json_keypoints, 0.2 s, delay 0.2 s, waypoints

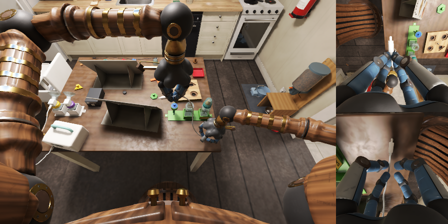R 476 -244 65, 0 18 -98, -69 71 13, 26, tips 0 -25 177, 21 0 176, 0 21 176, -21 0 176. L 480 -21 479, 0 1 -100, 72 70 0, 0, tips 0 7 182, 10 -3 183, -1 -10 182, -11 -1 182. Base. Head 0 57. Camera 108 -4 942, 54 0 -84, 0 -100 0
{"right": {"points": [476.5, -265.0, 183.3, 492.2, -260.0, 62.2, 460.1, -227.2, 68.2], "thumb": [0.0, -24.7, 177.1], "index": [20.9, -0.2, 176.2], "middle": [0.2, 21.2, 176.3], "ring": [-20.8, 0.0, 176.4]}, "left": {"points": [480.2, -22.2, 598.8, 487.2, -14.4, 478.8, 472.9, -28.4, 478.8], "thumb": [0.0, 7.3, 181.9], "index": [9.6, -2.5, 183.1], "middle": [-1.2, -9.8, 182.4], "ring": [-10.9, -0.6, 181.7]}, "base": [0.0, 0.0, 0.000], "head": [0.001, 0.999]}

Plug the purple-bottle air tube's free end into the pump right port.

{"right": {"points": [476.1, -264.8, 179.3, 494.0, -261.9, 57.9, 458.2, -225.3, 64.5], "thumb": [0.0, -25.9, 178.7], "index": [25.2, -0.2, 178.6], "middle": [0.2, 25.0, 178.7], "ring": [-25.5, 0.0, 178.8]}, "left": {"points": [480.3, -23.5, 600.8, 487.2, -16.4, 480.8, 472.9, -30.4, 480.8], "thumb": [0.0, -23.9, 161.5], "index": [-35.2, -0.3, 150.2], "middle": [-0.1, 33.1, 150.4], "ring": [31.0, 0.4, 149.8]}, "base": [0.0, -0.7, 0.000], "head": [-0.002, 0.999]}
